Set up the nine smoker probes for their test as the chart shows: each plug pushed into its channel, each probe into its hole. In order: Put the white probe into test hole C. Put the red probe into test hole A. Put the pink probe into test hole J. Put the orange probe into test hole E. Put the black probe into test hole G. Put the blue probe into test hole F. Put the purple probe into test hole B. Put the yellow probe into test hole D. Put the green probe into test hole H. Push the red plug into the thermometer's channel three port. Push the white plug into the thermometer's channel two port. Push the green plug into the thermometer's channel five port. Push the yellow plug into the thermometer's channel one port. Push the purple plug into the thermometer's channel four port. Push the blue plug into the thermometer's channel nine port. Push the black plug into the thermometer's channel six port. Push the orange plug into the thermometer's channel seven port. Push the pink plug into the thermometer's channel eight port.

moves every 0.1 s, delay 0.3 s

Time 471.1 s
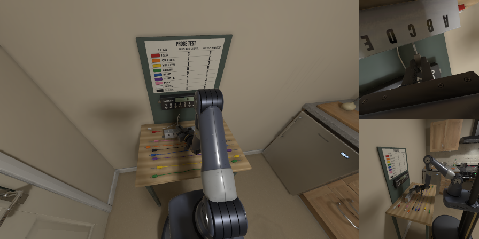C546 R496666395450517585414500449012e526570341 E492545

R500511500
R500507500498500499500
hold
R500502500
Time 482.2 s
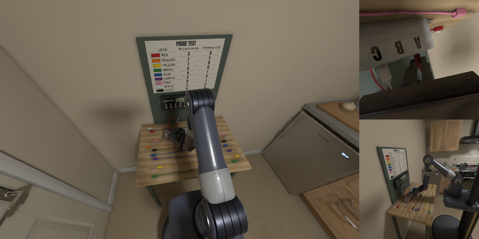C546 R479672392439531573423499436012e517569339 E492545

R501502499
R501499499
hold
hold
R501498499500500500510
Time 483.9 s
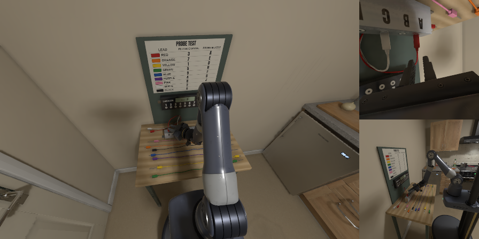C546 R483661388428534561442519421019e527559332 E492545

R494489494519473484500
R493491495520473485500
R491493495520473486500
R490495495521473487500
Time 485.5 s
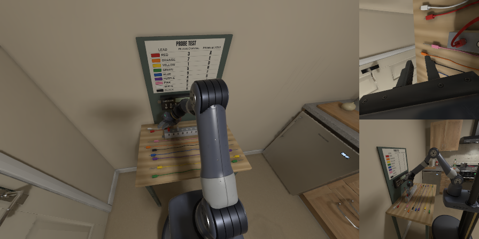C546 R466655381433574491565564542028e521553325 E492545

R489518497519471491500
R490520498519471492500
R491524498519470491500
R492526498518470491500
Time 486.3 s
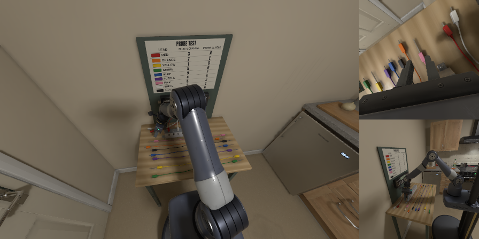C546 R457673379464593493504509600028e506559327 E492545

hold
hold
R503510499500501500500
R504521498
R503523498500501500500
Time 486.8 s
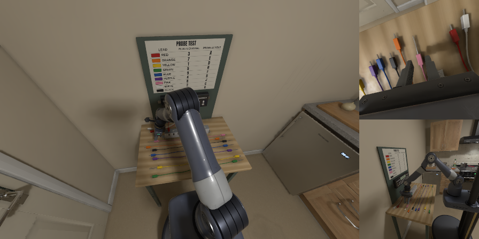C546 R456680379469595496489500599028e502563328 E492545

R501518499
R501511499
R501505499500500500472
hold
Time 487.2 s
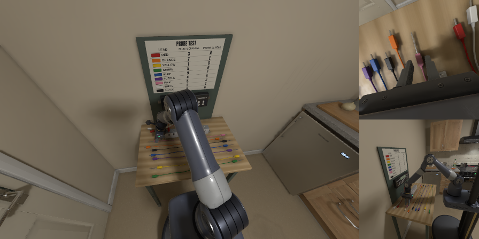C546 R457687378469595496490501599028e500566331 E492545

hold
hold
hold
hold
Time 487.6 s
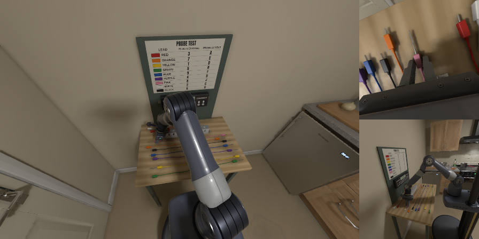C546 R457690378469595496490501600014e500569332 E492545

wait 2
R501483498501499498500
R503466495502498495500
R507453489502497490500
R512449484503495486500
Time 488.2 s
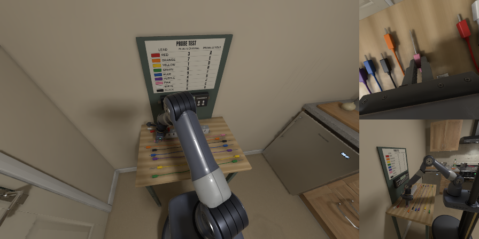C546 R457690378469595496490501600012e500569332 E492545

R521447482504493481500
R530449481505491477500
R538455484506490474500
R544461488507489472500
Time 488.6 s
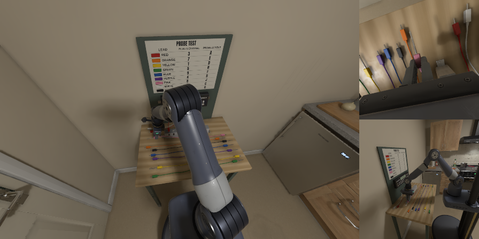C546 R460670374486599499484498599012e501556321 E492545

R551467493507488471500
R555471498508487471500
R558477504509486472500
R558483510510486474500
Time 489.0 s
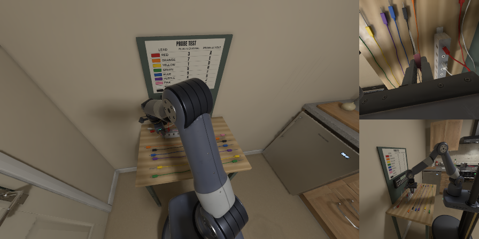C546 R477651368523597510467498594012e504545307 E492545

R558488515511485475500
R558491519512483477500
R557496524513482480500
R555499527514482482500
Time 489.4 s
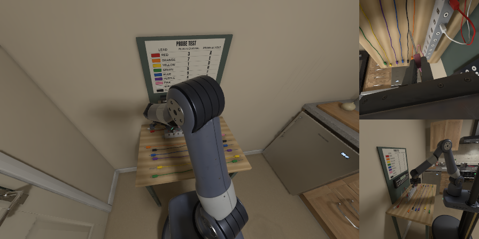C546 R501642371554579530448502586012e508541301 E492545

R550503529513482486500
R544506530512482489500
R539510530511482492500
R534513529510483495500
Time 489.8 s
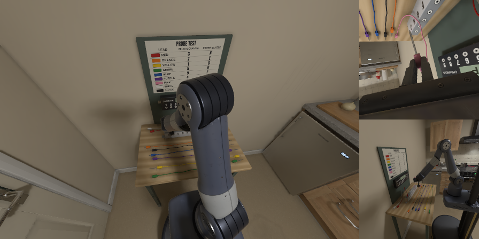C546 R525641382561554558429505570012e512540303 E492545

R530519528509484497500
R526524527507485499500
R518528520505489500500
R509527510503494500500
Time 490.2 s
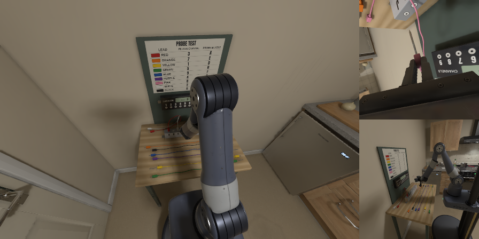C546 R541645395548537579414503551012e520544313 E492545

R503517503501497500500
hold
R502500499
hold
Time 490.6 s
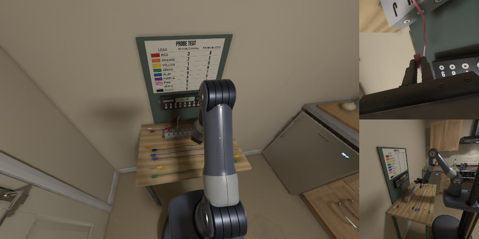C546 R547657402537532587408500539012e527555328 E492545

hold
hold
hold
hold
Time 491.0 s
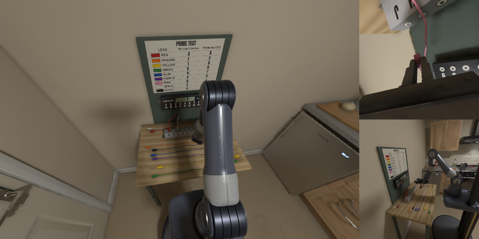C546 R547657402536532588408500538012e528556329 E492545

hold
R500501499
R500503499
R500507500
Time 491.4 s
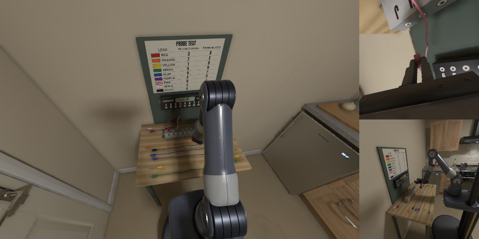C546 R547657402536532588408500538012e528556329 E492545

R500510500
R500507499
hold
hold
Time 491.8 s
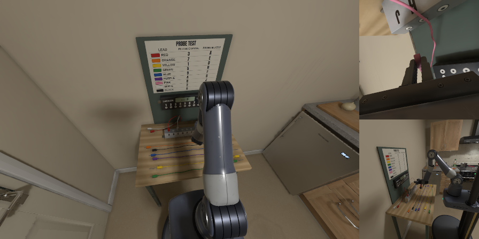C546 R547659402536532588408500538012e528557331 E492545

hold
R501509499
R501518499
R501523499499501500500
R500522499
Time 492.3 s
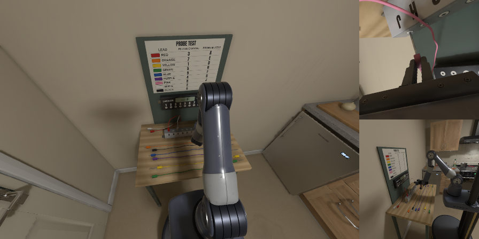C546 R547661402536532588408500538012e527559332 E492545

R500521499
R501519499
R501512499
R501508499
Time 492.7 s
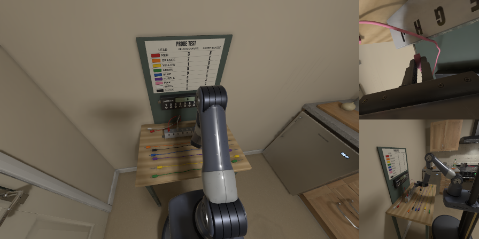C546 R547667402537531588408500539012e526566338 E492545

R501507499
R501506499
R501503499
R501500499
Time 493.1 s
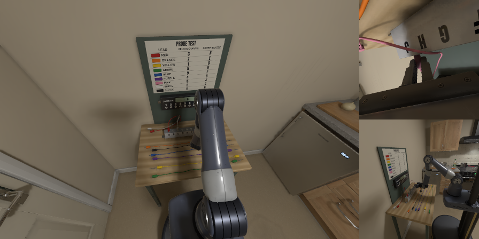C546 R547672402537531588408500539012e526570341 E492545

R501499499
hold
hold
R501499499499500500510
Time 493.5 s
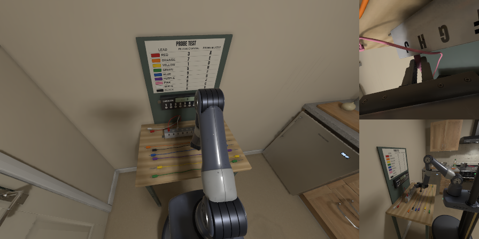C546 R547672402537531588408500539012e526569340 E492545

R500499499500500500506
R500499499500500500500
hold
R499492495500502502500
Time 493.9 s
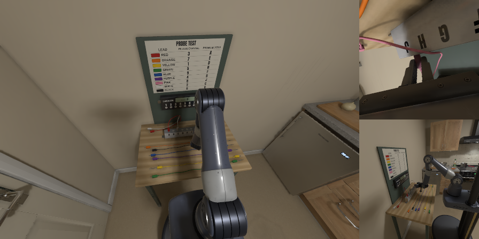C546 R547672402537532587408500539017e527569340 E492545

R496480489502505505500
R494472484504512510500
R495470482507520517500
R497473483509525521510
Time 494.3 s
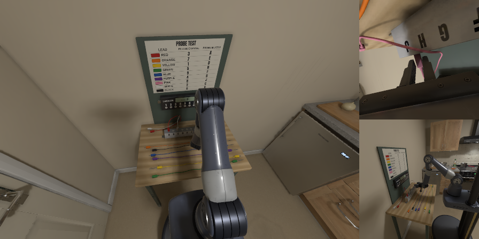C546 R547671401538533587408500540018e526567339 E492545

R501478486511527523500
R503482489512528523500
R505485491513528522500
R506489492514526521500
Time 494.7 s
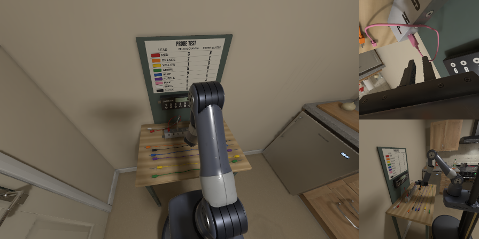C546 R545659395552535578425476561021e519556328 E492545

R508492493515527520500
R509493495515527520500
R510495496515527519500
R511497495516527519500
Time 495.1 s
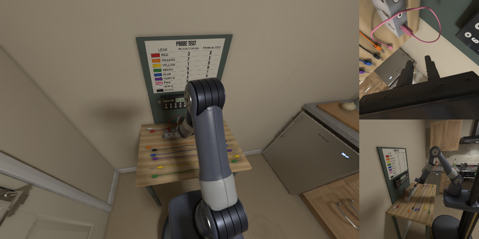C546 R546652391568541560468443576028e517551321 E492545

R511499496517527518500
R511500497517527517500
R511502497517527517500
R512504497518528516500
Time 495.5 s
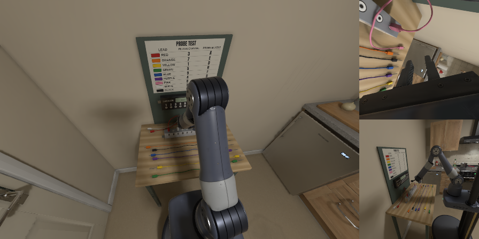C546 R549650389576549543511426566028e518549320 E492545

R512505497518528516500
R512506497518528516500
R512507498518528515500
R512509498517528514500
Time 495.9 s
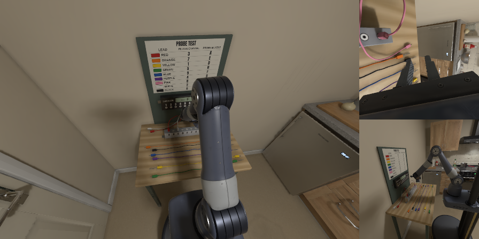C546 R555651388575562524556421526028e522549321 E492545

R512512498517529514500
R512513498517529515500
R512515498517529514500
R512517497516529514500
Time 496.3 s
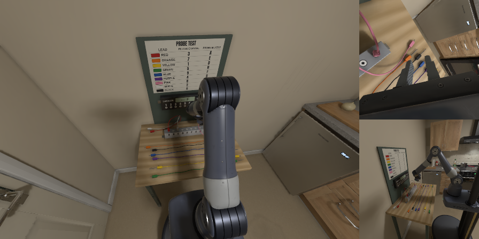C546 R559655387567573510573436477028e527550323 E492545

R511519497516529514500
R511522497516530514500
R510526496515530514500
R509529496514527513500
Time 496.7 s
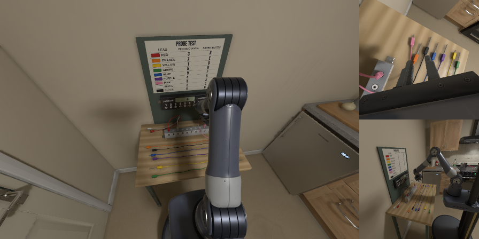C546 R564662387553585503563463432028e533551325 E492545

R507532496512523511500
R505527496508516508500
R502512498503507503500
hold
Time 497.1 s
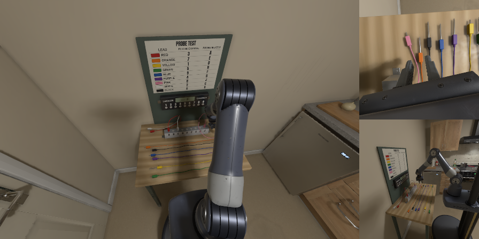C546 R569673386536593503531491405028e541554327 E492545

R499498499500500500500
R500499499
R500505498499500504500
R499515498498501511500
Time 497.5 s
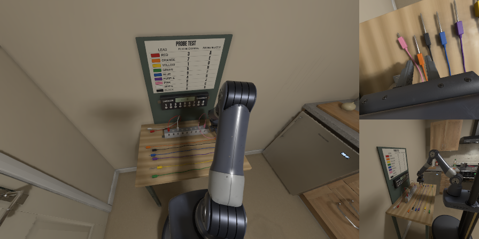C546 R570680385530595505516500401028e544557330 E492545

R499520498499502511500
R500520499500501506500
R500514499
R500507499
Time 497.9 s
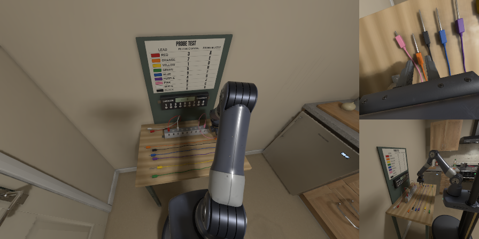C546 R570682385526597503516499401028e546559331 E492545

R500502499500500500472
hold
hold
hold
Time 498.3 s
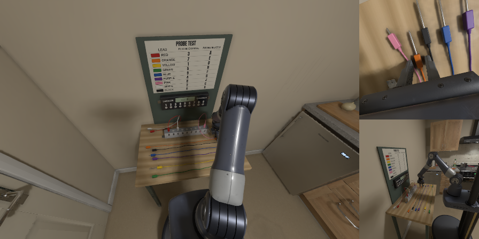C546 R569689384518598502514500401028e548562334 E492545

hold
hold
hold
hold
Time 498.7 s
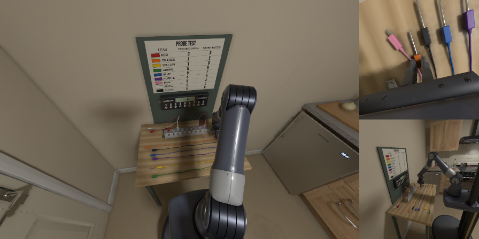C546 R569689384518598502514500401012e548563334 E492545

R499483498500501503500
R498466496499503506500
R496453493497506513500
R492447490496510520500
R484445490497513527500
R477447491497514530500
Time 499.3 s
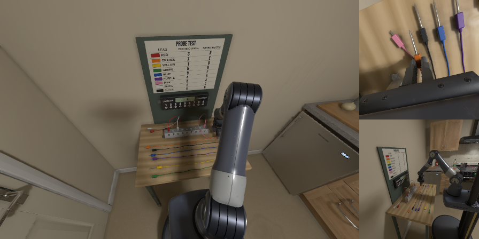C546 R569680383512599501511500401012e549558330 E492545

R471452494498515532500
R467457497500516532500
R463463501502517531500
R460469504504518530500
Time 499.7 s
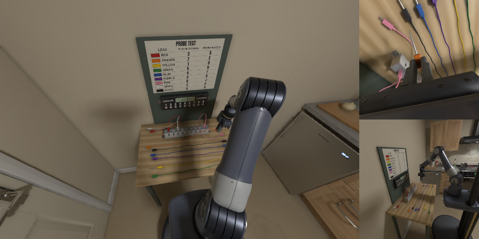C546 R561657380473596498492496400012e553549319 E492545

R458475507507519529500
R456479510509521528500
R456486513511523525500
R457491515513524522500
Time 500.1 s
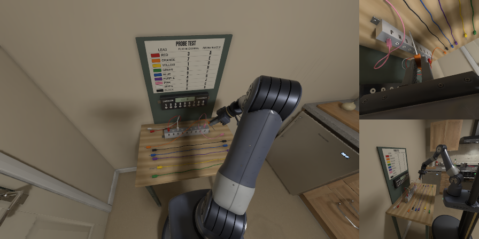C546 R545642381435575514469491405012e555546313 E492545

R462498516514524517500
R468504516513523513500
R473511515512522509500
R478517514511521506500
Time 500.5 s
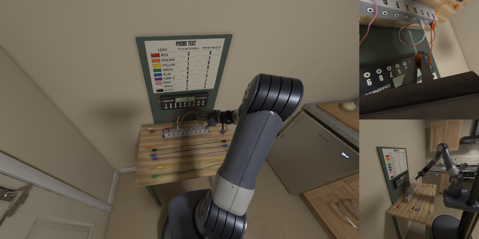C546 R528637387424548544446491417012e552543310 E492545

R483527513510520503500
R487535512509518501500
R493536508506513500500
R497531503503507500500
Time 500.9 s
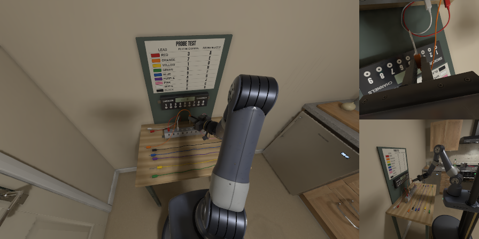C546 R516642394441525577420496440012e545547317 E492545

R500517500
R500505499
hold
hold
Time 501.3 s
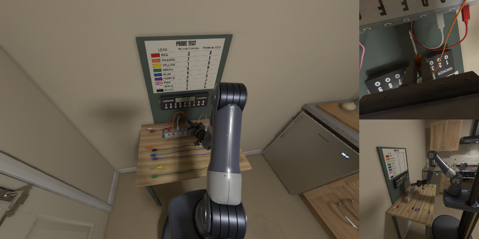C546 R513655397454520586412500453012e539560333 E492545

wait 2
R500501499499499500500
R500503500
R501507500
R501511499
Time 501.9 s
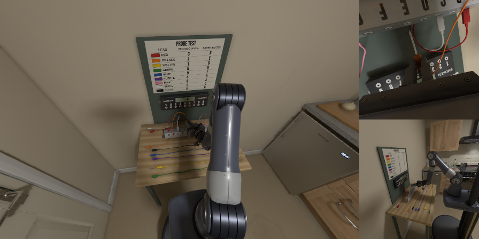C546 R513657397454520587412500453012e539561334 E492545

R500508499
hold
hold
R500509499
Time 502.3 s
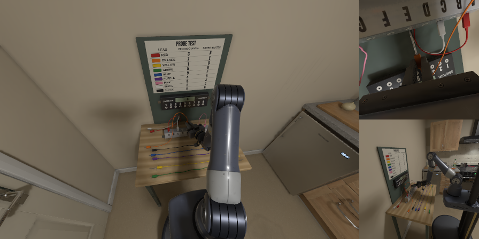C546 R513660397453520586412500452012e540563336 E492545

R501519499
R500522499
R500522499
R500520499
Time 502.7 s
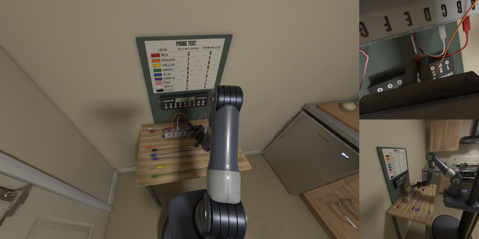C546 R513662397453521586412500452012e540565338 E492545

R500519500
R500513500
R500508500
R500506500
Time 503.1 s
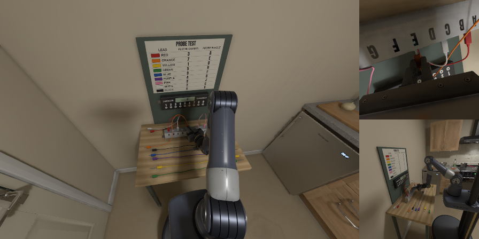C546 R513670397453519586412500452012e540574344 E492545

hold
R500503500
R500499500
hold
R500499499499500500500
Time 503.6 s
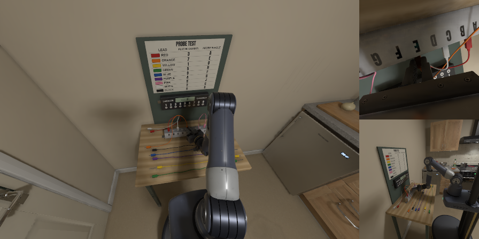C546 R513672397453519586412500452012e540576345 E492545

hold
hold
R500499499500500500510
R500499499500500500506
hold
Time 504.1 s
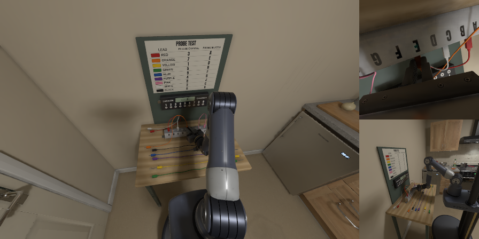C546 R513672397453520586412500452012e540575344 E492545

hold
R503493496499499500500
R507481491499497500500
R513472487497493500500
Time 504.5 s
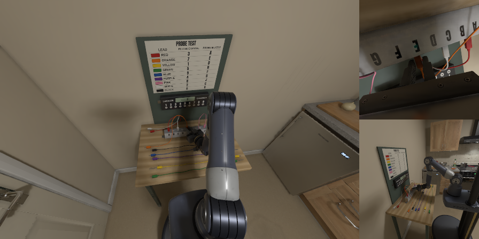C546 R513672397453520586412500452018e540575344 E492545

R519467487493486499500
R524469488491481497510
R528474489490479495500
R531480490489479493500
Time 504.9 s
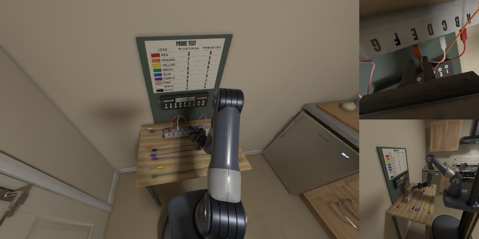C546 R516665394449522583415498448018e545567338 E492545

R533483490489478491500
R537485489488476487500
R541487488488475483500
R544491488489476479500
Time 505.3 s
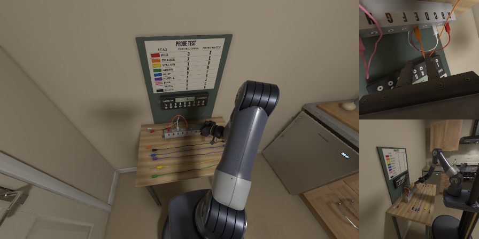C546 R527653389429536561433494426028e556554323 E492545

R544496489490477476500
R544501490492478474500
R542505490494480472500
R539510491496482470500
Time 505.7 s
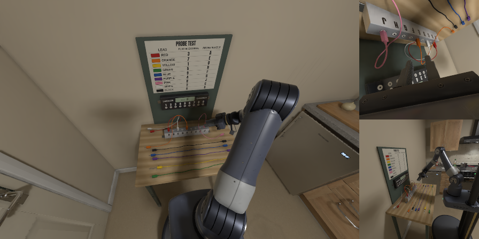C546 R541648385424557530458492410028e560551317 E492545

R536514492498483469500
R533521494500485468500
R530526495501487467500
R527533497503489466500
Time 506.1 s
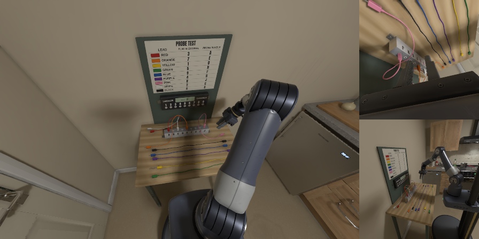C546 R563650381453588500488494401028e559550317 E492545

R523541500504490467500
R516545501505492472500
R508544502504495481500
R502533501502497490500
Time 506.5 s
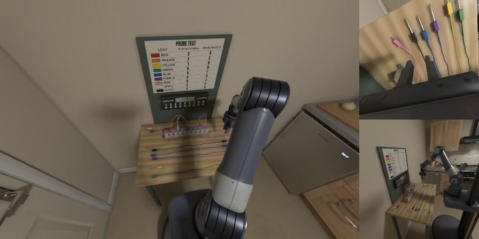C546 R577661379500600497505497400028e553549318 E492545

R499516499501498496500
hold
R499500499
hold
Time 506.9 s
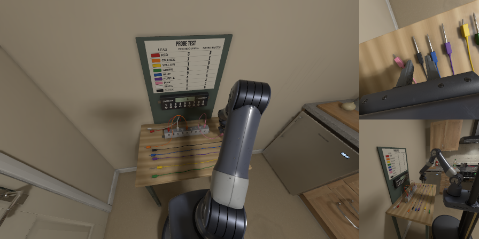C546 R582677379528596502512499401028e550555327 E492545

R500506499
R500517499500499500500
R500524500
R500522500
